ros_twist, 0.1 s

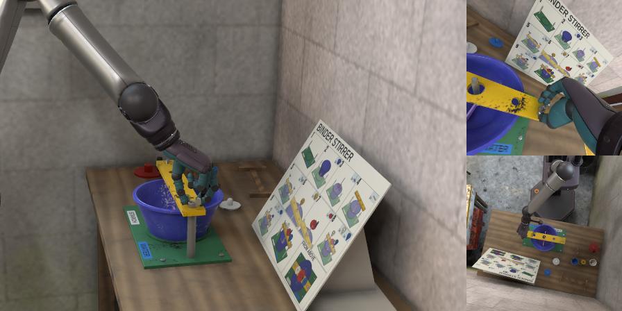R 524 -206 142, 0 1 -100, 94 -34 -1, 17, tips 10 29 124, 23 60 125, 7 64 126, -10 41 62, -22 40 56. Base. Camera -11 -1604 746, 39 87 -32, 92 -39 4

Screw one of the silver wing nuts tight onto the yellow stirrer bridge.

twist: {linear: {x: 0.005, y: 0.002, z: 0.001}, angular: {x: 0.01, y: -0.01, z: -0.50}}
gripper: {position: 0.003}
thumb: {thumb_x: 0.005, thumb_y: 0.022, thumb_z: -0.001}
index: {index_x: 0.000, index_y: 0.000, index_z: 0.000}
middle: {middle_x: 0.000, middle_y: 0.000, middle_z: 0.000}
ring: {ring_x: 0.000, ring_y: 0.000, ring_z: 0.000}
little: {little_x: 0.000, little_y: 0.000, little_z: 0.000}
cmd_vel: {linear: {x: 0.000, y: 0.000}, angular: {z: 0.00}}
